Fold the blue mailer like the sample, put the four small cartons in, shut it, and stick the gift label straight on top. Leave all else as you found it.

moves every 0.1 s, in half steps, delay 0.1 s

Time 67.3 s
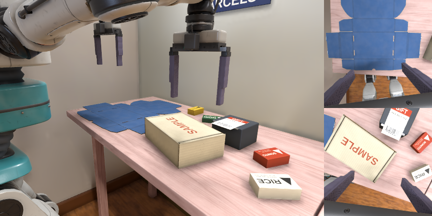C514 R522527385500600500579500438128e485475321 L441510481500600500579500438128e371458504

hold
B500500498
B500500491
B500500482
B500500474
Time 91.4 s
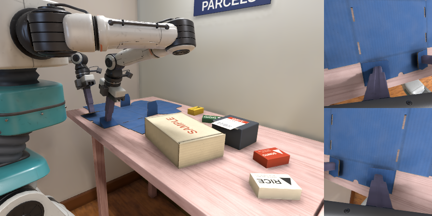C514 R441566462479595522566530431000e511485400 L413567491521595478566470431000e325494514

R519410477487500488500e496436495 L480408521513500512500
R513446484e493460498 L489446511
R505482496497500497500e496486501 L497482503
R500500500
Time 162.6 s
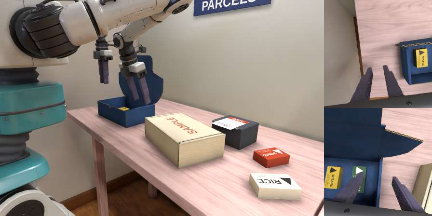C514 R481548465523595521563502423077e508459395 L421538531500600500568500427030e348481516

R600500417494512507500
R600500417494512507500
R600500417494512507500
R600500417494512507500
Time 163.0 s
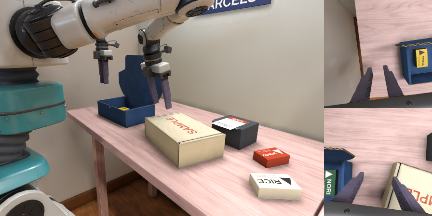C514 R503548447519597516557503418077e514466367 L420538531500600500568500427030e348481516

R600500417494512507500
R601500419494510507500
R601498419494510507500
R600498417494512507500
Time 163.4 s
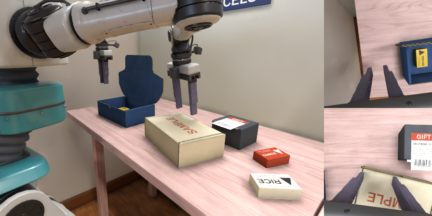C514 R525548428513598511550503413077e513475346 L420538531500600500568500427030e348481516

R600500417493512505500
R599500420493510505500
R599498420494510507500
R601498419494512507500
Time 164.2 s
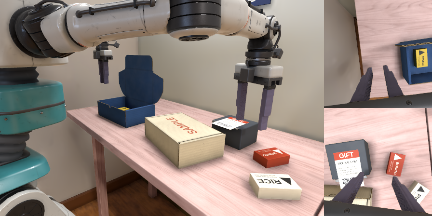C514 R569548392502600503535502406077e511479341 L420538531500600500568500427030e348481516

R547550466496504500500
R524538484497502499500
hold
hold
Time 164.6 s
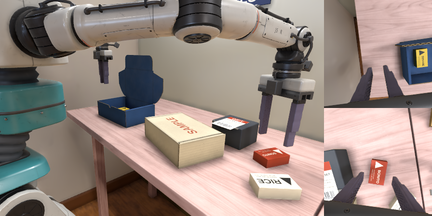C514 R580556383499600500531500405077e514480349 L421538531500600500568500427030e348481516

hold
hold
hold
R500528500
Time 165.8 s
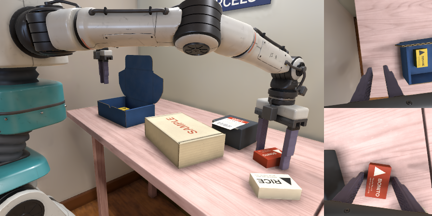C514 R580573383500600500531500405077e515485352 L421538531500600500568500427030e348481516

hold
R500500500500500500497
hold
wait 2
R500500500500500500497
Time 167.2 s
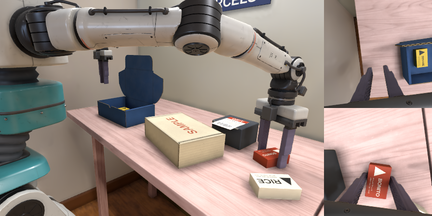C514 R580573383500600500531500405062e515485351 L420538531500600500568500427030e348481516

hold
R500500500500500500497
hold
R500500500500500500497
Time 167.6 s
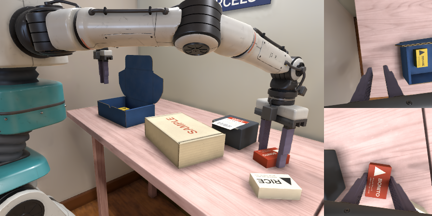C514 R580573383500600500531500405056e515485351 L420538531500600500568500427030e348481516

hold
R500500500500500500497
hold
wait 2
R500454500
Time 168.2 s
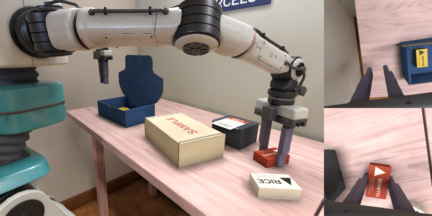C514 R580573383500600500531500405052e515485351 L420538531500600500568500427030e348481516

R500408500
R493394505
R483404511
R461426526500498500500
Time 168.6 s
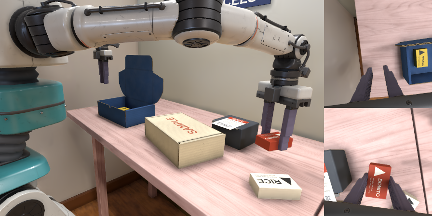C514 R579557384500600500531500405052e514481348 L420538531500600500568500427030e348481516

R438448544500494500500e488488470
R416464559499492503500
R401476570499490503500
R394482574501490502500
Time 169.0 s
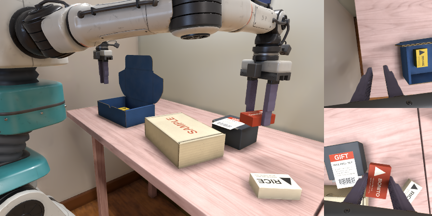C514 R567544393501600500534500406052e511479341 L420538531500600500568500427030e348481516

R392482575501492502500
R392482575501490502500
R392482575501490502500e507480523
R394482574501490504500e510472535
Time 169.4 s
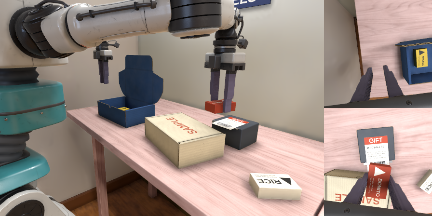C514 R543540409501600500541499409052e511478341 L420538531500600500568500427030e348481516

R393482577501490504500e511470545
R393484577500490504500e512468558
R393486577499490503500e510464569
R396490580501490502500e507462577
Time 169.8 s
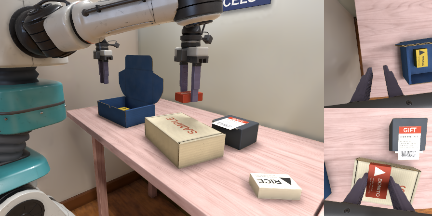C514 R520535425501600500548499412052e513472350 L420538531500600500568500427030e348481516

R400494583501492502500e504466585
R403500586501492504500e497468596
R404508588501490504500e491474602
R407512591501490502500e485480607
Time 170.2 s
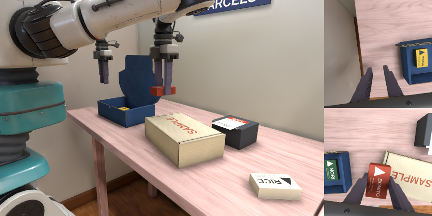C514 R498534443501600499553499415052e514464370 L420538531500600500568500427030e348481516

R410518592501490502500e474484614
R412522593503490501500e465492613
R413526595503490501500e458502611
R414528597503492501500e449508611
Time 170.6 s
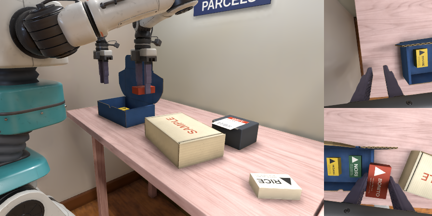C514 R478538463501600499560499420052e508460395 L420538531500600500568500427030e348481516

R414526599503492501500e440514608
R414526599503490501500e433522602
R418528593503490501500e427526593
R436542573503492501500e438532572
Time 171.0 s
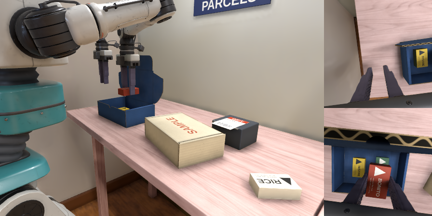C514 R462543481500600499564499423052e495463419 L420538531500600500568500427030e348481516

R458558551e457538549
R481574527503498501500e478542530
R495580509
R501564502
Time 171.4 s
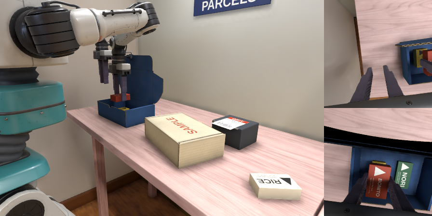C514 R449555495500600499568499427052e484471431 L420538531500600500568500427030e348481516

R503540501
R503520501
R500506500
hold
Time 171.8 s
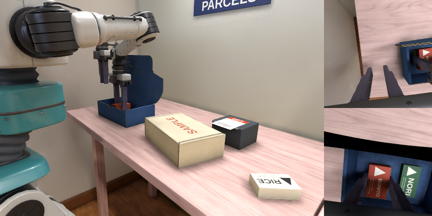C514 R449565495500600500568500427052e484476432 L420538531500600500568500427030e348481516

hold
R500500500
hold
hold
hold
R500500500
hold
hold
hold
R500500500500500500513
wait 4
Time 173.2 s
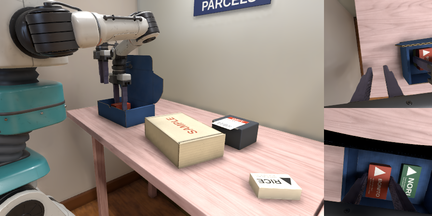C514 R449565495500600500568500427065e485476432 L420538531500600500568500427030e348481516

hold
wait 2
R500456500500500500517
R503416497
R520420475500504500500
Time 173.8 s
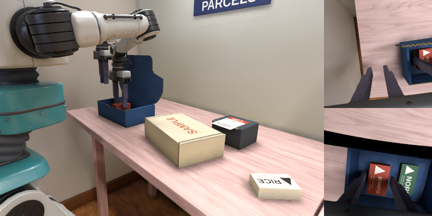C514 R449558495500600501568500427065e485474432 L421538531500600500568500427030e348481516

R541448447498508501500e545458450
R562474424498512501500
R574492406500516500500
R580500397498516501500
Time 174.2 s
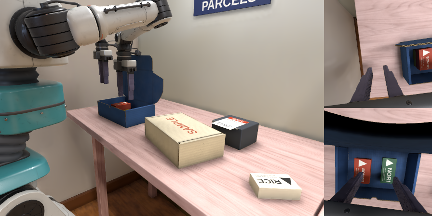C514 R459548482500600501563501422082e494465421 L420538531500600500568500427030e348481516

R582500397498516501500e560490397
R582500398497516499500
R580500399497516499500
R582502397497516499500
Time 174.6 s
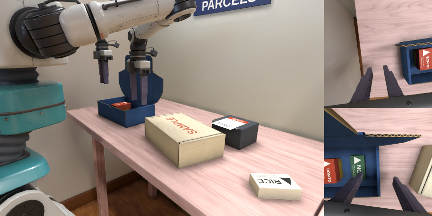C514 R477548460500600501553501415082e509464397 L420538531500600500568500427030e348481516

R582502397498516501500e524512376
R582500398498516501500e514520374
R582498398497516499500e504532376
R582500397497516499500e493538380
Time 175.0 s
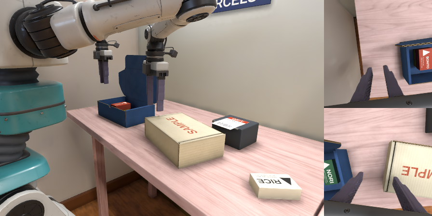C514 R495548437499600501542501409082e515467369 L420538531500600500568500427030e348481516

R582500398497516499500e484544384
R582500398497516499500e475548394
R584500398497516499500
R584500398497516499500
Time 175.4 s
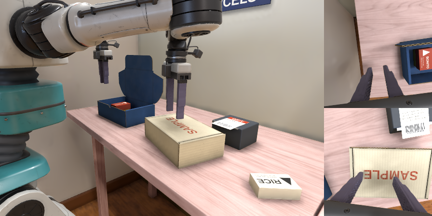C514 R513548415499600501530501405082e511477342 L420538531500600500568500427030e348481516

R584500398497516499500
R583500396497516499500
R583500396497516499500
R583500396497516497500e469536465
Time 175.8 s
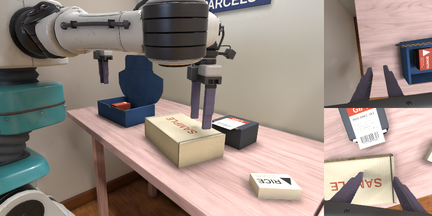C514 R531548393499600501518501402082e503489325 L420538531500600500568500427030e348481516

R584498398497516497500e474532474
R584498398497516499500
R585500395497516499500
R584502398497516499500
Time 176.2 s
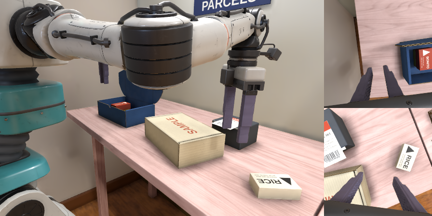C514 R548547370499600501506501400082e497495318 L420538531500600500568500427030e348481516

R578508404497514499500
R559530427497510497500e504504505
R539550452497508497500e501506502
R521538477
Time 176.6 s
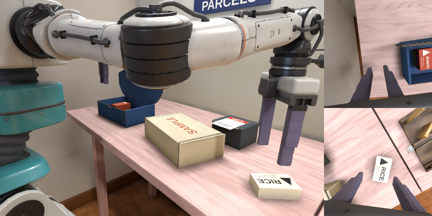C514 R562552352499600500497500400082e497495318 L420538531500600500568500427030e348481516

R507512491
hold
hold
R500528500500502500500
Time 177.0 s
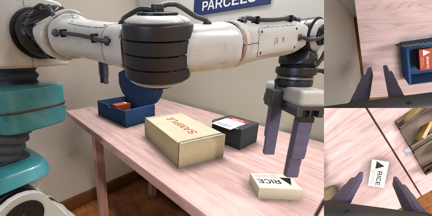C514 R564555350500600500496500400082e497495318 L420538531500600500568500427030e348481516

R499554498500504500500
R499556496500504500500
R499548498
R500546500
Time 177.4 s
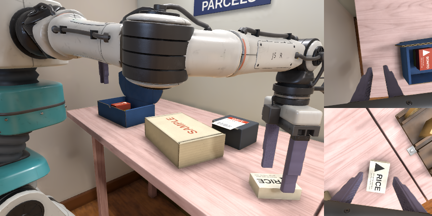C514 R564566350500600500494500400082e496495318 L420538531500600500568500427030e348481516

R500540500
R500524500
hold
hold
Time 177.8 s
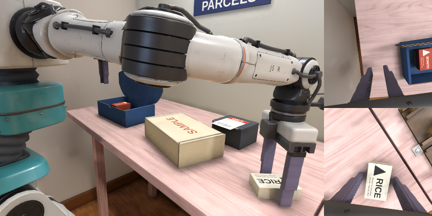C514 R564573350500600500494500400082e497495318 L420538531500600500568500427030e348481516

hold
R500500500500500500497
R500500500500500500496
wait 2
R500500500500500500497
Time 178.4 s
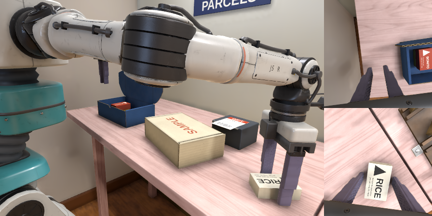C514 R564573350500600500494500400078e497495318 L420538531500600500568500427030e348481516

hold
R500500500500500500497
hold
R500500500500500500497
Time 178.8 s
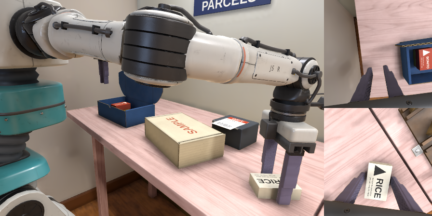C514 R564573350500600500494500400072e497495318 L420538531500600500568500427030e348481516

hold
R500500500500500500497
hold
R500500500500500500497
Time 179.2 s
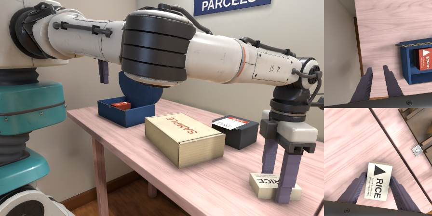C514 R564573350500600500494500400066e497495318 L420538531500600500568500427030e348481516

hold
R500500500500500500497
hold
R500500500500500500497
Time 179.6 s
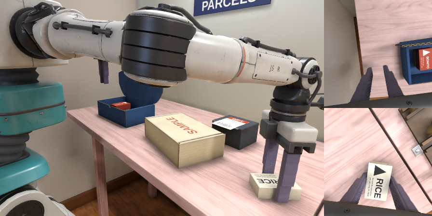C514 R564573350500600500494500400060e497495318 L420538531500600500568500427030e348481516

hold
R500500500500500500497
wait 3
R500456500500500500497e494508496
R499412503500500500496e494508496
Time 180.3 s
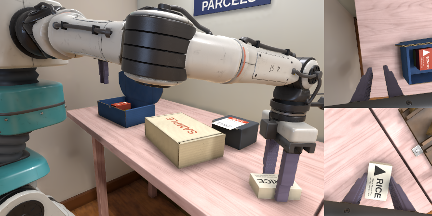C514 R564573350500600500494500400055e497495318 L420538531500600500568500427030e348481516

R496398506500500500508
R490408513500498500500
R477430533500494500508
R461452552500490500500
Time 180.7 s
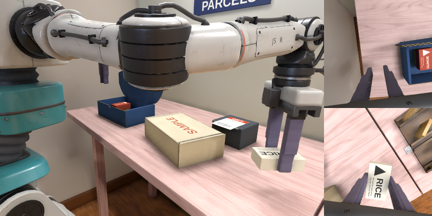C514 R563553351500600500494500400053e496495318 L420538531500600500568500427030e348481516

R443474574500486500500
R430492590501484502500e504502505
R423500598501482502500e507498508
R423500599501482502500e514490514
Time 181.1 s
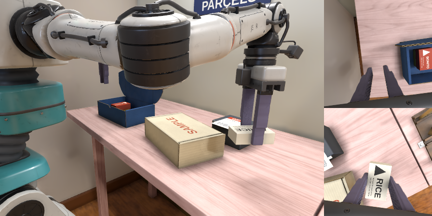C514 R551546367501600499504499400053e496495318 L420538531500600500568500427030e348481516

R423500599501482502500
R423498599503482501500
R423500599503482501500
R423500599501482504500
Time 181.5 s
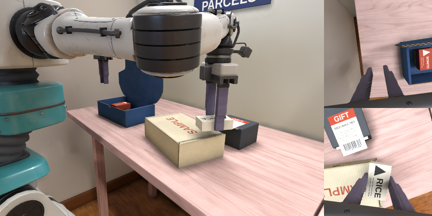C514 R534546388501600499518499402053e501491322 L420538531500600500568500427030e348481516

R423500599501482504500
R423500599501482502500
R423500599503482501500e535446583
R424498601503482501500e531440593
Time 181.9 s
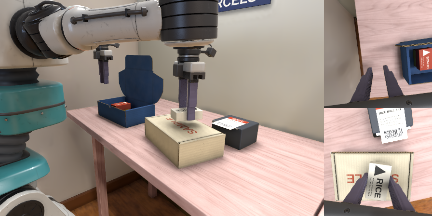C514 R518547410501600499531499405053e509482336 L421538531500600500568500427030e348481516

R424498601503484501500e524444604
R423500599501484502500
R424498601503482501500
R424498601503482501500
